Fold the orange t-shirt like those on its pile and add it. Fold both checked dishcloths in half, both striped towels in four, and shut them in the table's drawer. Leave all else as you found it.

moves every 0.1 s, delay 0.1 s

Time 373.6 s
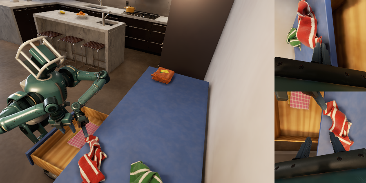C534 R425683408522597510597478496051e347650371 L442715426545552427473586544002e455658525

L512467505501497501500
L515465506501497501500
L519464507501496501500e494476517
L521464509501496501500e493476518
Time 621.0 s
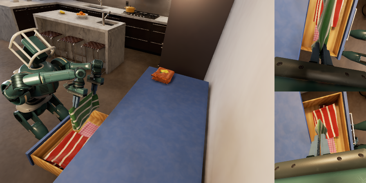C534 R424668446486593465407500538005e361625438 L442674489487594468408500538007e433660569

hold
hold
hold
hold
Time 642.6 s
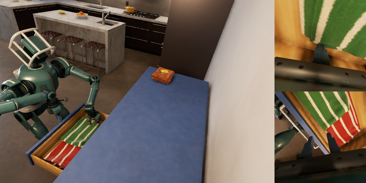C534 R387715460513599495573486433036e334647404 L446760501523594526408512538000e430692560

L509502496
L509502496
L509502496
L508501497
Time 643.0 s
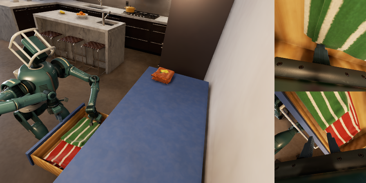C534 R387715460513599495573487433036e334647404 L449760499523594526408512538000e429691557

L505497499
L502492502
L501488503
L501488503
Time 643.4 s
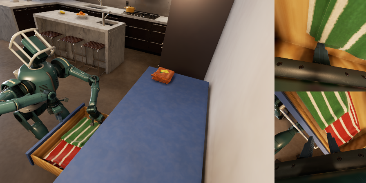C534 R387715460513599495573487433036e334647404 L451759499523594526408512538000e429690557

L501492502
hold
L499500500
hold
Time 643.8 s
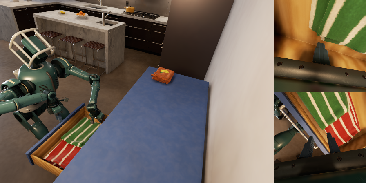C534 R387715460513599495573487433036e334647404 L451755499523594526408512538000e430688558

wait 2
L498492499499500502510
L496482498498500504511
L495473499497500505500
L492466500497500506508
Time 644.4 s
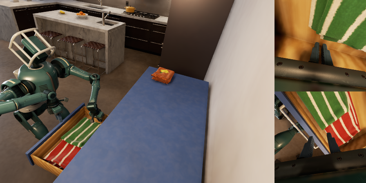C534 R387715460513599495573487433036e334647404 L450751499520595525408510538011e431687559

L490461501497500508500
L490458503496500508510
L490458505494500504500
L491459506493500500511e504478520
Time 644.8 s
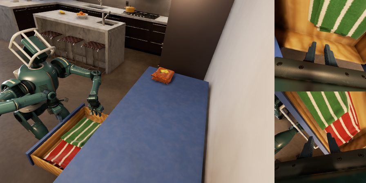C534 R387715460513599495573487433036e334647404 L446735500510598519408502538028e433680564

L491459509493501498500e503478522
L491459511493501498511e501478526
L490460514492500498500e499471529
L490461516492500498509
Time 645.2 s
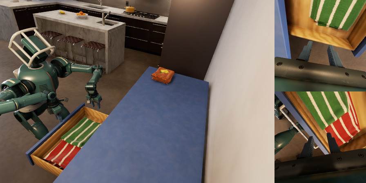C534 R387715460513599495573487433036e334647404 L442716504512599508408508539048e434670574

L490463517493500498500
L491469517494500498503
L493475514495501498500
L495482511497501499500
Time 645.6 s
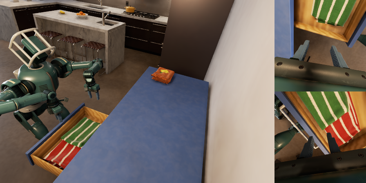C534 R387715460513599495573487433036e334647404 L438700511515599497409515537060e434662587

L498491506
hold
L500500500
hold
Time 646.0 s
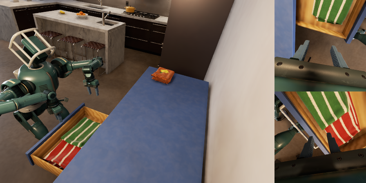C534 R387715460513599495573487433036e334647404 L437695515516599494409517538060e433660591

hold
B492499500
B479498501
B472497502
B477497501
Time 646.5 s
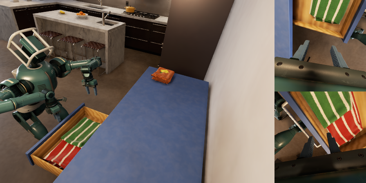C534 R382715461513599495573487433036e330647405 L432695516516599494409517538060e429660592

hold
hold
hold
hold
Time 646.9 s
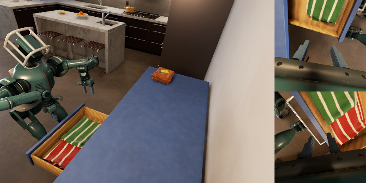C534 R378715462513599495573487433036e324647407 L428695517516599494409517538060e423660593

hold
hold
R496505507500496501500
R491510514499492501496
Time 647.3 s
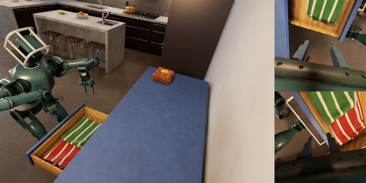C534 R378716463513599495573487433036e325647407 L428695517516599494409517538060e423660593

R489517518499489501500
R488523520499487502500
R489528518499486502500
R491531513499486502500
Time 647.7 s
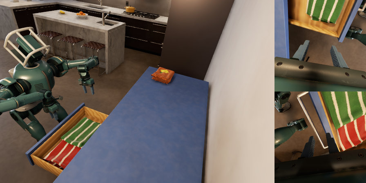C534 R373724471511599495584488448032e332649409 L428695517516599494409517538060e423660593

R495533508499488501500e519513506
R498534503499492500497e516514505
R500531501499496498497
R501526500
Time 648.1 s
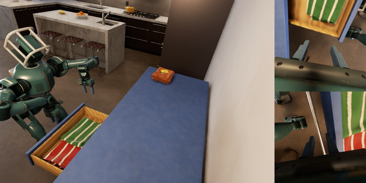C534 R372739474511599495592488462029e341654411 L428695517516599494409517538060e423660593

R501514499
R500504500500500499500
hold
R500500500
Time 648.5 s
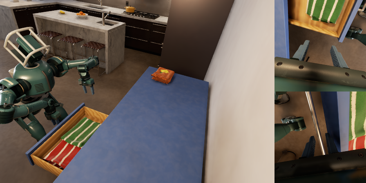C534 R372744474513599495592486462029e343659411 L428695517516599494409517538060e423660593

hold
hold
hold
R500505500
R500510499
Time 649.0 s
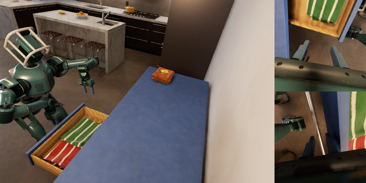C534 R372744474513599495592486462029e343659411 L428695517516599494409517538060e423660593

R500512499
R500512500
R500512500
R501511500
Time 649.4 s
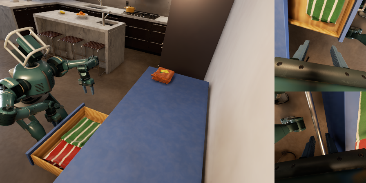C534 R372750474513599495592486462029e344662411 L428695517516599494409517538060e423660593

R500507500
hold
R500500500
R500500500500500500471
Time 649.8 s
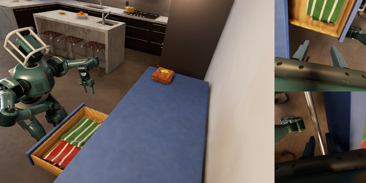C534 R372752474513599495592486462029e345665411 L428695517516599494409517538060e423660593

hold
hold
hold
hold
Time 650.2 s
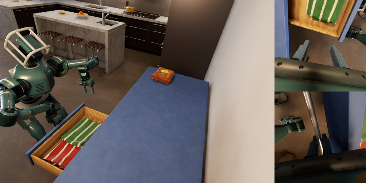C534 R372752474513599495591486462012e345665411 L428695517516599494409517538060e423660593

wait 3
R503500499499500500500
R507500498499500499500e502497501
R512500496499500497500e502495502
R518500493498500496500e502495502
R521500492498500495500e500499500
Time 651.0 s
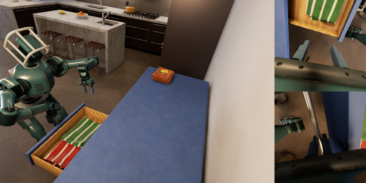C534 R373752473514599494591485462012e346664412 L427695517516599494409517538060e423660593

R523500491498499495500
R525500491498499494500
R528500490497500493500
R530500489497500493500
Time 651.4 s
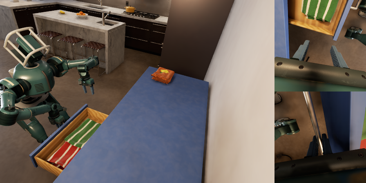C534 R381752470519598492590480463012e346663412 L427695518516599494409517538060e423660593

R531500489497500493500
R531500489497499492500
R530500489497499491500e503498502
R530499489497499490500
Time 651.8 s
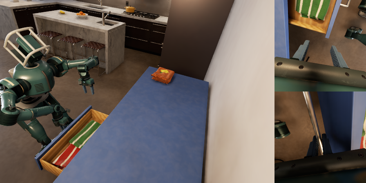C534 R391752466527596488588471463012e347664413 L427695517516599494409517538060e423660593

R530499489497499490500
R531499489496499490500
R530499489496499490500
R530499489496499490500
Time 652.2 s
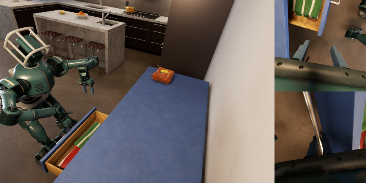C534 R402752461538591484584459465012e348664413 L427695517516599494409517538060e423660593

R530499489496499490500
R530499489497499491500e505502504
R530498489497499491500
R530498489497499492500
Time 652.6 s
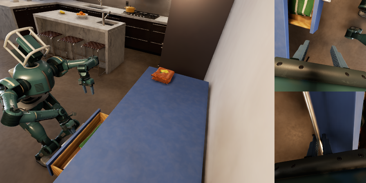C534 R413752457549585480578447467012e350666414 L427695517516599494409517538060e423660593

R530498489497499492500
R530498489497500492500
R529498489497500492500
R528498489497500492500
